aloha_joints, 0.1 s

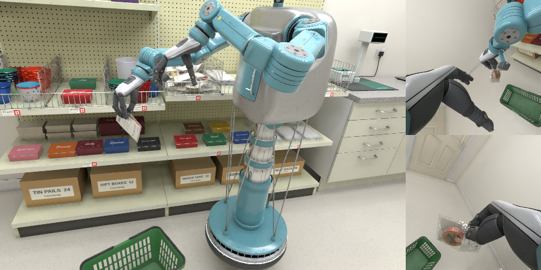R joints 68 -13 -55 42 32 -50 15, 628 113 994, 12 8 -99, 83 54 14, 0, tips 13 37 124, 22 48 125, 4 50 126. L joints 77 50 -61 125 55 -95 64, 467 201 1133, 0 0 -100, -100 0 0, 96, tips 15 12 123, 21 -106 124, 4 -106 125. Torso joints 385. Camera 613 992 1354, -27 -85 -45, -96 26 6
[1.347, 0.878, -1.058, 2.176, 0.963, -1.657, 1.118, 1.00, 0.015, 0.012, 0.123, 0.021, -0.106, 0.124, 0.004, -0.106, 0.125, 1.185, -0.223, -0.952, 0.729, 0.562, -0.879, 0.254, 0.00, 0.013, 0.037, 0.124, 0.022, 0.048, 0.125, 0.004, 0.050, 0.126, 0.385]

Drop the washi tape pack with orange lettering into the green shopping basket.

[1.339, 0.874, -1.025, 2.194, 0.961, -1.682, 1.116, 1.00, 0.015, 0.012, 0.123, 0.021, -0.106, 0.124, 0.004, -0.106, 0.125, 1.173, -0.213, -0.926, 0.783, 0.525, -0.911, 0.261, 0.00, 0.016, 0.052, 0.119, 0.020, 0.039, 0.121, 0.004, 0.044, 0.123, 0.364]
